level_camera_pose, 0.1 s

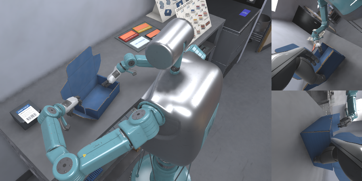R -168 1016 1008, -55 78 30, -51 -3 -86, 4, tips 11 47 124, 20 65 123, 4 66 124. L -294 918 721, -1 92 39, -48 34 -81, 45, tips 15 -17 125, 21 -77 125, 4 -77 125. Base. Camera 1040, 1 73 68, 100 -2 0
R458754502445578530449497414004t500500500i500500500m500500500 L426730430499592539452534419045t500500500i500500500m500500500 B500500500

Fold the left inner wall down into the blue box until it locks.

R458758502444577531450498413001t508530485i500491497m500493497 L431727434496593535455530416045
